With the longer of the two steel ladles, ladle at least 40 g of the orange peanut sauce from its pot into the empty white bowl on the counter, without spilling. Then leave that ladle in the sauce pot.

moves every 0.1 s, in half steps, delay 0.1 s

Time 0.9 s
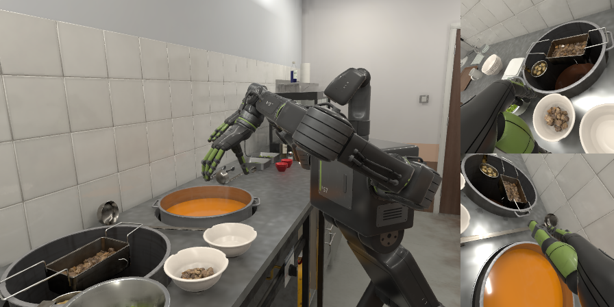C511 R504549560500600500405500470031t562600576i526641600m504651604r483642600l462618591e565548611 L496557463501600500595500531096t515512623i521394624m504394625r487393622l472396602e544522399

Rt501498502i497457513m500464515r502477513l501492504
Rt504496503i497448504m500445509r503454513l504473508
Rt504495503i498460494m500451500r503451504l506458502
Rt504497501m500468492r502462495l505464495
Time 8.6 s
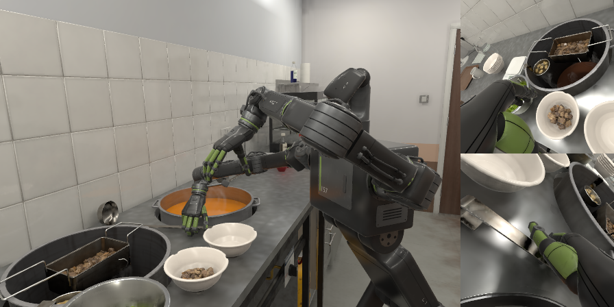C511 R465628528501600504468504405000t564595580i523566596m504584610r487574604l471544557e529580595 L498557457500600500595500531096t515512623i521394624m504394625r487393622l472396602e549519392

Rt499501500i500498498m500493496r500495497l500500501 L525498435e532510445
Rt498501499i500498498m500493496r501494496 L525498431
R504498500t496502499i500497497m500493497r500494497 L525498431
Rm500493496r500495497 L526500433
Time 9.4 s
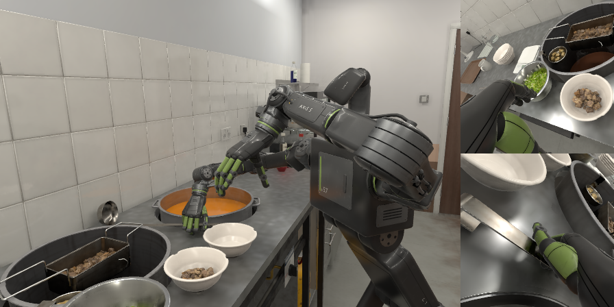C511 R466629528502600505468505405000t557599578i522557587m505569601r488563596l471544558e529580595 L507557427500600500595500531096t515512623i521394624m504394625r487393622l472396602e566527368

Rt497501500i500498497m500497497r500497498 L526498433e554516461
Rm500497497l500500499 L526498433
Ri500498497m500497497r500497498 L526498433
Rm500497497r500498498 L523500441
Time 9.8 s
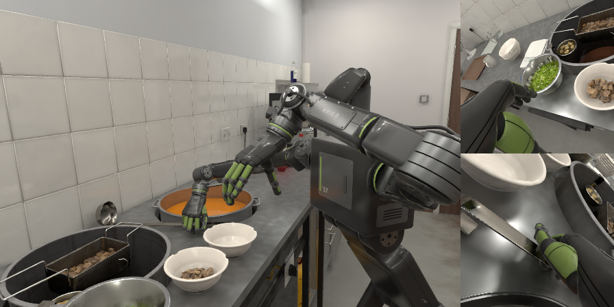C511 R466629528501600505468505405000t554600578i523555586m505565598r488560594l471545556e529580595 L512557412500600500595500531096t515512623i521394624m504394625r487393622l472396602e579532360

Ri500498497m500497497r500498498l500500499 L519500450
Rm500497497r500498498 L513498464
Rm500497497r500498498 L510498479
Ri500498497m500497497r500498498l500500499 L506498490
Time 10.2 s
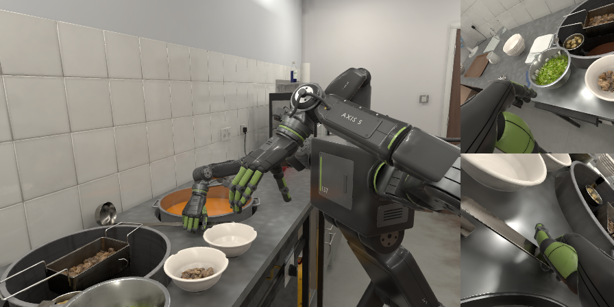C511 R466629528501600505469505405000t554600578i522554585m504561594r488557592l471545556e529580595 L515557404500600500595499531096t515512623i521394624m504394625r487393622l472396602e585535356

Rm500497497r500498498
Rm500498497r500498498
Ri500498497m501498497r500498498l500500499
Rm501498497r500498498
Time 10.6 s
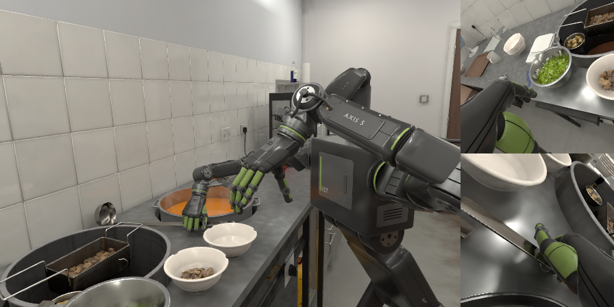C511 R466629528501600505469505405000t554600578i522552584m505558591r488555589l471545555e529580595 L515557404501600500595499531096t515512623i521394624m504394625r487393622l472396602e585535356

Rm500498497r500498498
Ri500499497m500498497r500498498l500500499
Ri500499497m500498497r500498497
Rm500498497
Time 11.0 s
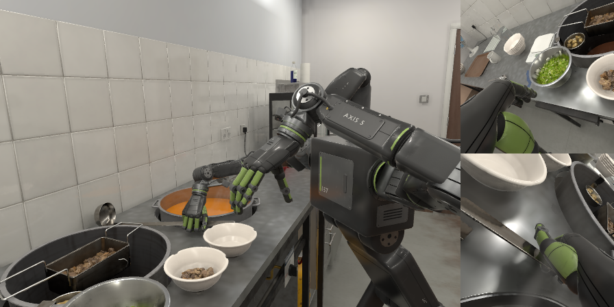C511 R466629528501600505469505405000t554600578i522550583m505556588r488552587l471545553e529580595 L515557404501600500595499531096t515512623i521394624m504394625r487393622l472396602e585535356

Ri500499497m500498497r500498497l500500499
Rm500498497
Ri500499497
R503500501i500499497m500498497r500498497 L504498500
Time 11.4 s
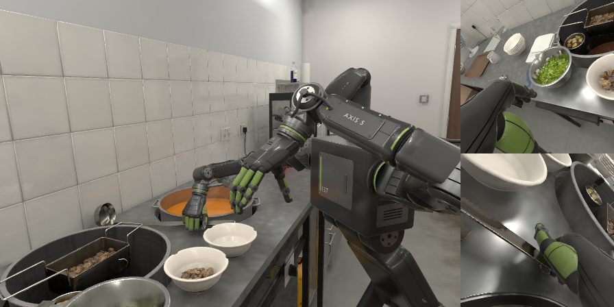C511 R466629528500600505469505405000t554600578i522549583m505554586r488551586l471545553e529580595 L515557404501600500595499531096t515512623i521394624m504394625r487393622l472396602e585535356

hold
Ri500499496m500498497 L504496500
Ri500499496r500498497l500500499
Rm500498497
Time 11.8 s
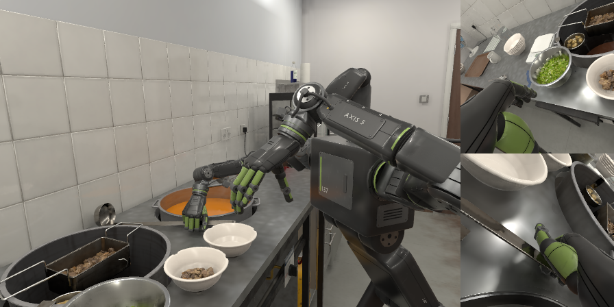C511 R466629528500600505469505405000t554600578i522548582m505553586r488549585l471545552e529580595 L515556404501600500595499531096t515512623i521394624m504394625r487393622l472396602e585535356

Ri500499496
R503496501i500499496m500499496
R503490501m500499496r500498497
R503482501i500499496l500500499
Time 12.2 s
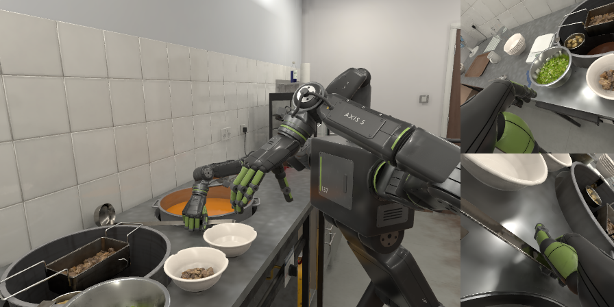C511 R466628528499600505469505405000t554600578i522546581m505551585r488548584l471545552e529580595 L515556404501600500595499531096t515512623i521394624m504394625r487393622l472396602e585535356

R503474501m500499497
R503464501i500499496m500499497
R502452499m500499497r500499497
R502444499i500499497m500499497
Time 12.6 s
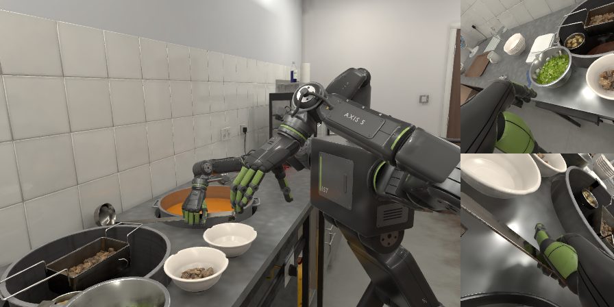C511 R466621528501600505469505405000t554600578i522545578m505550583r488547583l471545551e528578596 L515556404501600500595499531096t515512623i521394624m504394625r487393622l472396602e585535356

R502438499i500499497m500499497r500499497
R502434499i500499497m500499497r500499497
R504432498i500499497m500499497r500499497
R502430499500500500500t503499500i500499497m500499497
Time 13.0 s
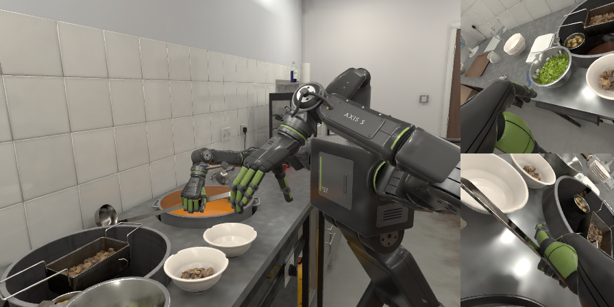C511 R466608528503600505468505405000t553600578i522544574m505549580r488546582l471544551e526575595 L515556404501600500595499531096t515512623i521394624m504394625r487393622l472396602e585535356

R502430499t507497501i500499497m500499497
R502434499t509496502i500500497m500499497r500499497
R502440499t510496502i500500497m500499497
R502448499i500500497m500499496
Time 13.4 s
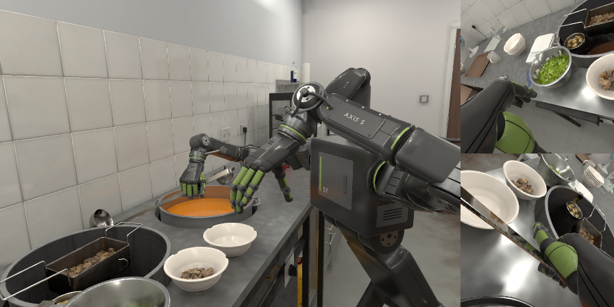C511 R466594528504600504469505405000t560598579i522542572m505546579r488546583l471545551e523573593 L515556404501600500595499531096t515512623i521394624m504394625r487393622l472396602e585535356

R502456499
R502466499i501500497
R502476499m500499497
R502486499501500506500i500500497m500499497r500499497
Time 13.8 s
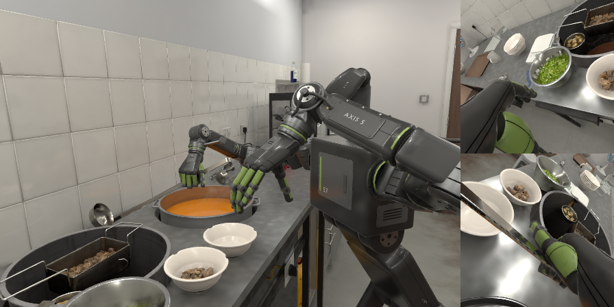C511 R466587528504600505468506405000t563597579i522541570m505545577r488546582l471544551e521571591 L515556404501600500595499531096t515512623i521394624m504394625r487393622l472396602e585535356

Ri500500497
R502494499501500506500m500499496l500500499
Ri500500497
R504496498499500507500r500499497
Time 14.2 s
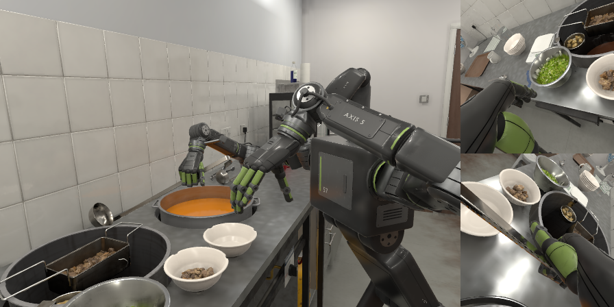C511 R466587528503600505468506405000t563597579i522540569m505543576r488545582l471544551e521571591 L515556404501600500595499531096t515512623i521394624m504394625r487393622l472396602e585535356

Ri500500497m500500496
Rr500499497
R503490501i500500497m500500496 L504498495
R504480500i500500497m500500496r500499497 L507498487
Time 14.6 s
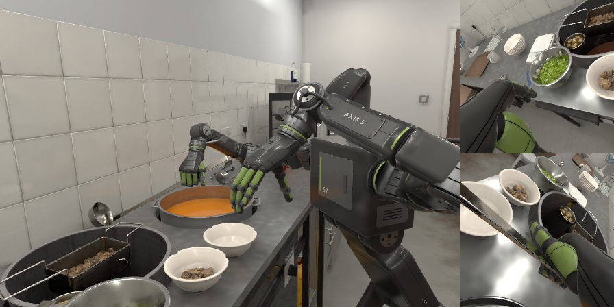C511 R466586528502600505468505405000t563597579i522539568m505543575r488545581l471544551e521571591 L515556404501600500595499531096t515512623i521394624m504394625r487393622l472396602e586535356

R517466498494504505500 L511498478
R533458494488512506500i500500497m500500496 L517500467
R550456492485518506500i500500496r500499497 L522498455
R562458488482524505500m500500496 L526498446
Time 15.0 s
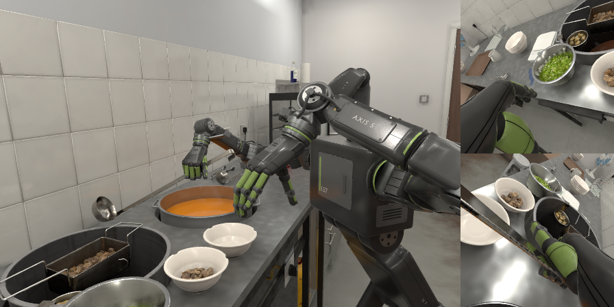C511 R472579527501600497461498408000t563597579i522538567m505542574r488544581l471544550e526568596 L518556397501600500595499531096t515512623i521394624m504394625r487393622l472396602e591538354

R566460484481528503500l500500499 L527498439
R563460479482530500500i501501496m500500496r500499497 L526498437
R555460476486530498500m500500496 L525500435e550518492
R548458475489530497500r500499497 L525500435e549514495
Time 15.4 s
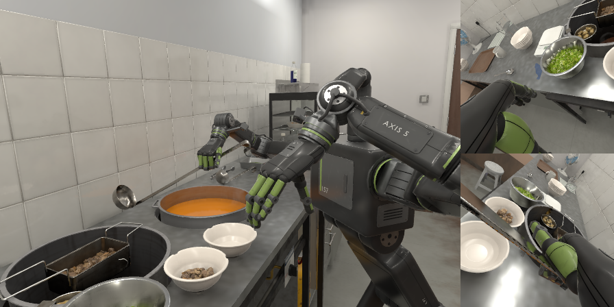C511 R485571522501599484441488420000t563597579i522537566m505541574r488543580l471544550e536562603 L523557383500600500595499530096t515512623i521394624m504394625r487393622l472396602e602543351

R542456476493532495500i500501496m500500496r500499497 L526498437
R535456475495532491500 L527498439
R526458475497530490500r500499497l500500499 L527500439
R516460478501530488500m500500496r500499497 L524500438
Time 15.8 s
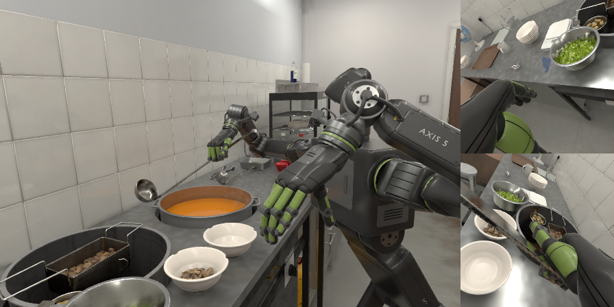C511 R493562516505598479423490438000t563597579i522537566m505541573r488543580l471544549e530562599 L528557369500600500595499530096t515512623i521394624m504394625r487393622l472396602e612547350

R508462480504530487500 L525498440
R500466482506530486500r500499497 L527498439
R493470483507528483500m500500496 L525498444
R486476487509526482500r500499497e455468451 L521498453e510506502
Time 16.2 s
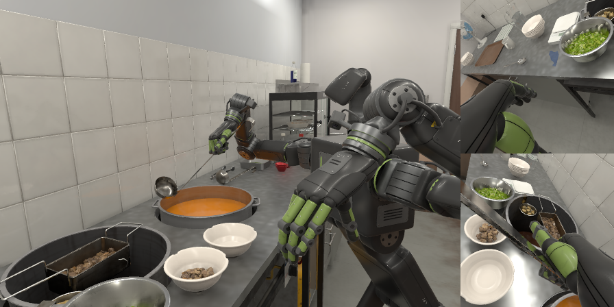C511 R493555512514597478410503457000t563597579i522537565m505540573r488542579l471543549e516559588 L533557356501600500595499530096t515512623i521394624m504394625r487393622l472396602e618551351

R481482490510524481500e467462463 L516498465e513506503
R476488492511522483500m500500496r500499496e477460469 L513498477
R477506499510518484500e490474485 L508496489
R483534507503512489500e505500504
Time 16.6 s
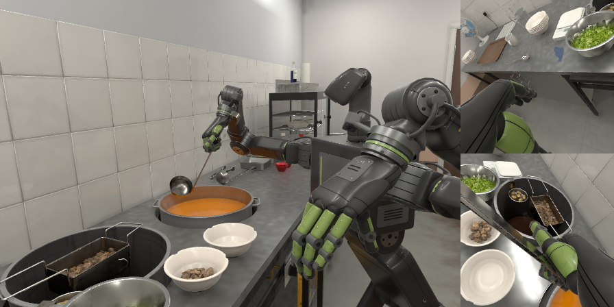C511 R488553510526595480406520473000t563597579i522537565m505539572r488541579l471543549e512553583 L535557350500600500595499530096t515512623i521394624m504394625r487393622l472396602e620552351

R489558513499508494500i500501496m500500495l500500499e520522526 L503498501
R493574517496502497500e534528539
R498580517496500500500
R499576516496500500500
